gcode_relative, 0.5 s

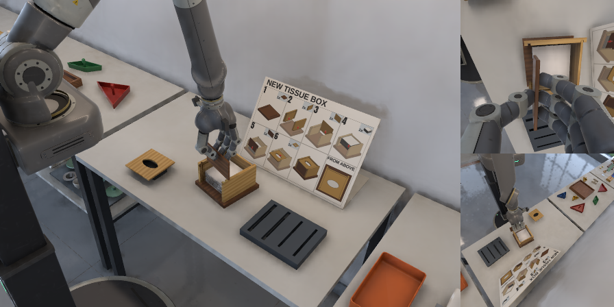R 479 -104 183, 8 0 -100, 99 -15 8, 0, tips 0 -14 175, 30 8 178, 0 9 177, -30 9 177. Base. Camera -181 -874 974, 53 58 -62, 74 -68 0

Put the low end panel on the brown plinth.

G91 G1 X-2.8 Y18.7 Z-8.5 A0.1 B0.2 C4.2 S0.0
